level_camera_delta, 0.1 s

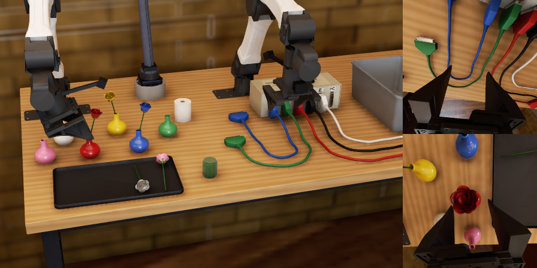R -298 766 1449, 29 95 11, 35 0 -94, 75. L 226 739 1544, -2 100 6, 96 0 28, 75. Camera 1647, 0 47 88, 100 0 0

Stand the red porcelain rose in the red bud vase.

R499499499500500500499 L500500500
